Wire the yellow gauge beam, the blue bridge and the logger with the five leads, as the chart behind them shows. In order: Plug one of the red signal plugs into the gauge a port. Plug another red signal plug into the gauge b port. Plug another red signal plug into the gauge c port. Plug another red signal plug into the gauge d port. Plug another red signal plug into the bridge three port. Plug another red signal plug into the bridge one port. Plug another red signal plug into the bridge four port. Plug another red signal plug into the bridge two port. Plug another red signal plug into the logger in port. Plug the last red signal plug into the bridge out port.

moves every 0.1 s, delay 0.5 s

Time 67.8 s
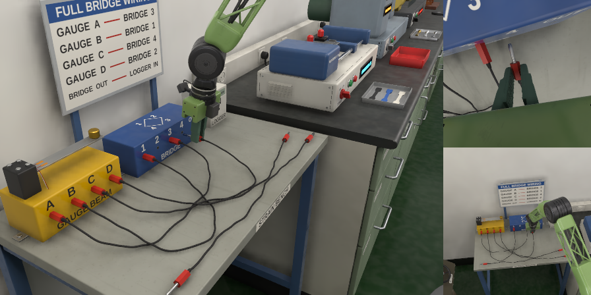C528 R483633492485599509551500586014e562480473

R499501508
R498500506
R495500505
R493500505
R490500506
R489500506
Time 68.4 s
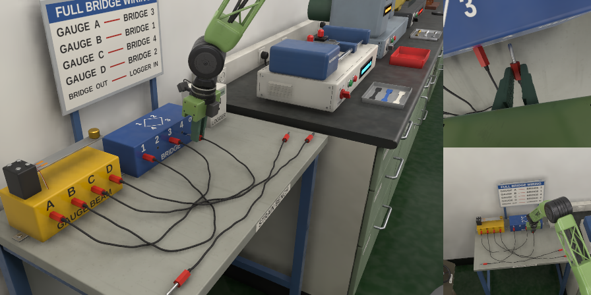C528 R482633495486599509551500586014e562480475

R489500507
R487500507
R488500507
R488500507
R492500504
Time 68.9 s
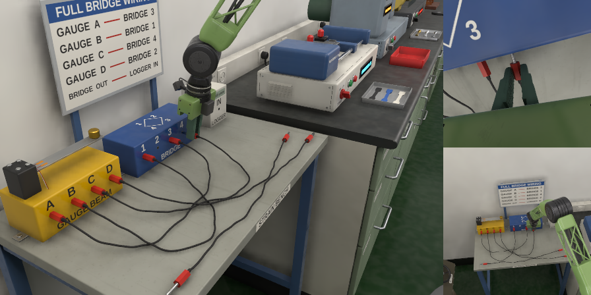C528 R478633498486599509551500586014e561483477

hold
R496500501
R499500500
R500500499
hold
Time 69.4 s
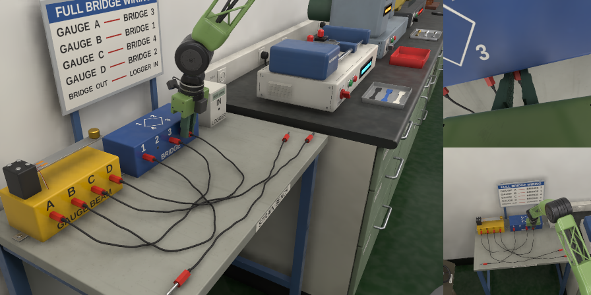C528 R475633500487599508551500586014e559486478

hold
R500499500500500500510
hold
hold
hold
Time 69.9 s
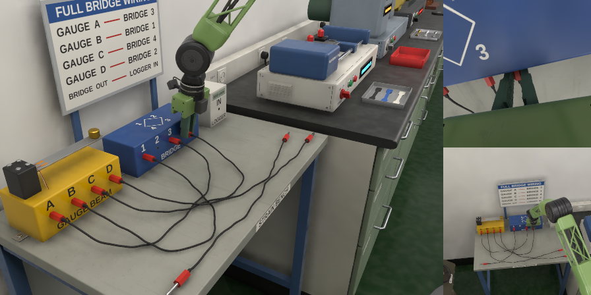C528 R475633500486599508551500586014e560485478

hold
R501498500
R503493499500501500500
R507488499500503501500
R518485500500510501500
R531485501500519500500
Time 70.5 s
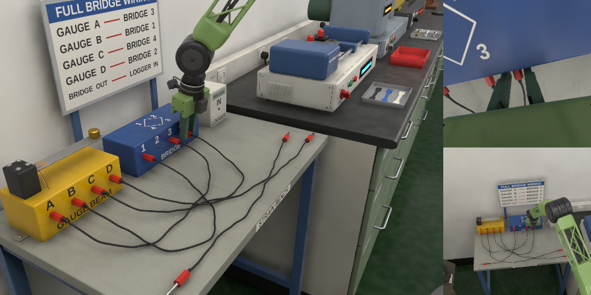C528 R475633500486599508551500586025e560485478

R542488502500525499500
R546493504500528500500
R549496506500530500500
R551499508500531499500
R552501510500531499500
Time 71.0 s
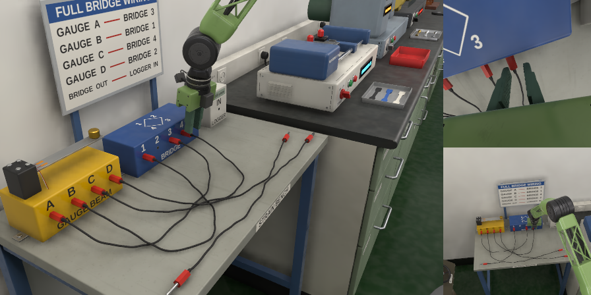C528 R483627500486599511564501577025e565477477

R553502510500532499500
R554502510500533499500
R554502510500534500500
R553503510500533500500
R549505510500530499500
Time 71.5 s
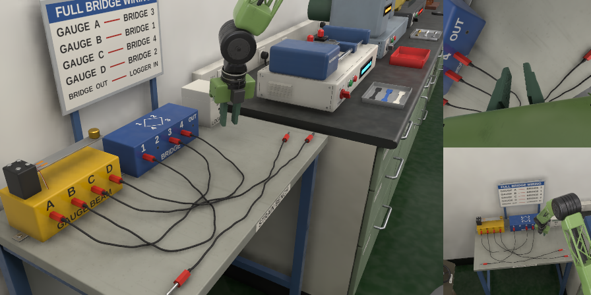C528 R510625503494599516595501530025e574465478

R541509511500525499500
R528514513500518499500
R517516512500511499500
R508513509500506499500
R503506504
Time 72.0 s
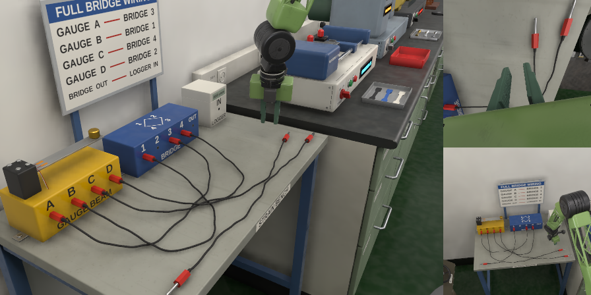C528 R539627509504599516595501470025e582459485

R500502501
R500501501
hold
R500500500
hold
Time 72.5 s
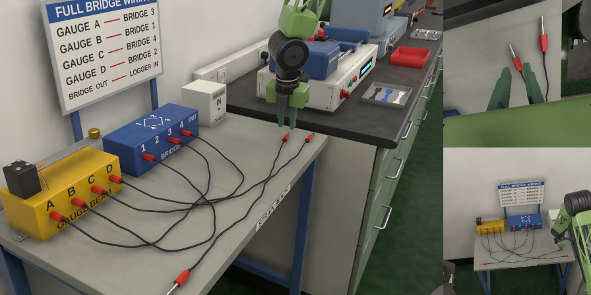C528 R548633514508598515587500451025e581462491

hold
R500502499500498500500
R499505498500496500500
R498507498500494500500
R498507498500493500500
R499510498500494500500
R500514499500495501500
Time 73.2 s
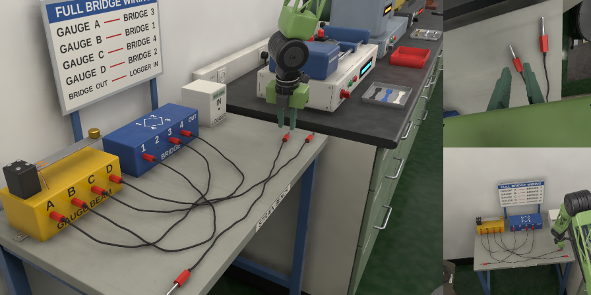C528 R548633514508598515588500452025e580463491

R500516501
R501514502
R501511502
R500506501
R500502500
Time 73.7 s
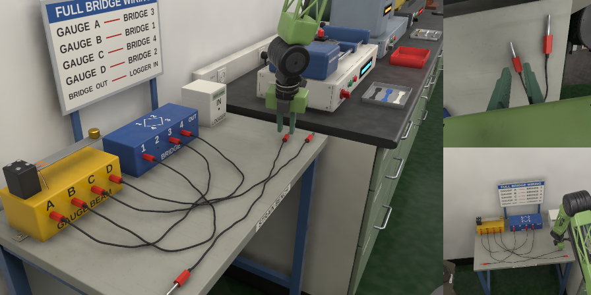C528 R548638513507598516592500462025e577466491

R500502500
hold
hold
R500502500500500500482
hold
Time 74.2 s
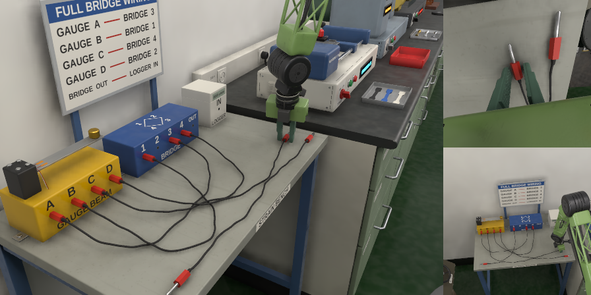C528 R548643514506599516593501463024e575470493

hold
hold
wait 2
R500499500
R500497500
R498491498500498500500
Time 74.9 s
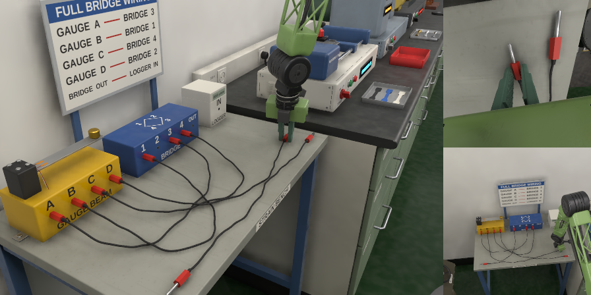C528 R548644514506599516593500463015e574470493

R494484495500496500500
R488476491500492500500
R479471486500486500500
R470472481500481500500
R464477478500478500500
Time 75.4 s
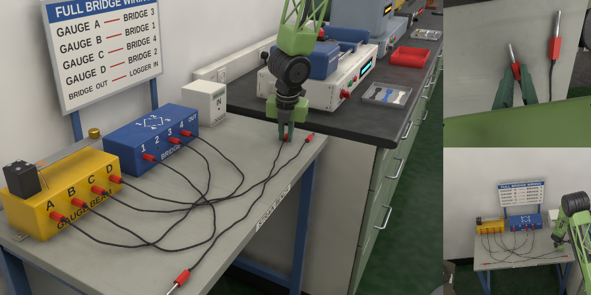C528 R548643514506599516593500463014e575469492

R460486475500477500500
R457494473500477500500
R456499473500477500500
R455501472500477500500
R455502472500477501500
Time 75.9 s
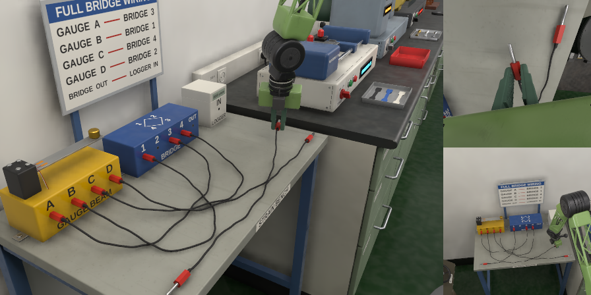C528 R537629506502599517599500488014e579460481

R455502472500477501500
R455501472500477500500
R455502472500477500500
R455503472500477501500
R456501472500477501500
